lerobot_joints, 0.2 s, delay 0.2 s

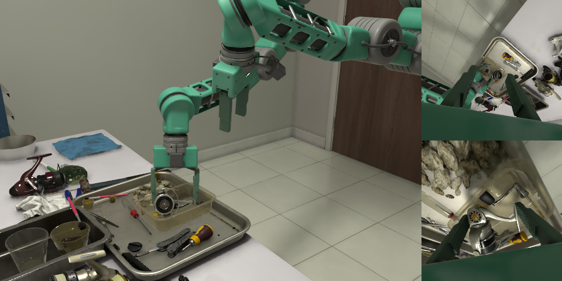R joints -16 16 35 36 160 91 104, 582 -38 43, 15 16 -97, -89 44 -7, 97. L joints -2 15 76 18 130 154 59, 540 154 301, -12 -24 -96, 89 40 -21, 60. Torso joints 330. Base. Camera 1043 808 568, -53 -77 -35, -82 57 -1
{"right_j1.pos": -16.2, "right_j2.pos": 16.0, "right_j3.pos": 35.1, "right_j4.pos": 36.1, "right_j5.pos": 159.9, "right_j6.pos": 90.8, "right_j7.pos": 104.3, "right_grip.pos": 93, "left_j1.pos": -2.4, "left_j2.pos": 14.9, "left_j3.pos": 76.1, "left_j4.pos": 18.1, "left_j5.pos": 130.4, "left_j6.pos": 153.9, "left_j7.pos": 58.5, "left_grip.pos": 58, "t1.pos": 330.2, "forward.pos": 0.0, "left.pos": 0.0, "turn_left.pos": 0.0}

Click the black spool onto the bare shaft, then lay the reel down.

{"right_j1.pos": -16.2, "right_j2.pos": 16.8, "right_j3.pos": 33.3, "right_j4.pos": 35.4, "right_j5.pos": 161.0, "right_j6.pos": 88.1, "right_j7.pos": 105.2, "right_grip.pos": 84, "left_j1.pos": -2.4, "left_j2.pos": 14.9, "left_j3.pos": 76.1, "left_j4.pos": 18.0, "left_j5.pos": 130.4, "left_j6.pos": 154.0, "left_j7.pos": 58.5, "left_grip.pos": 58, "t1.pos": 330.3, "forward.pos": -0.1, "left.pos": 0.2, "turn_left.pos": 0.0}
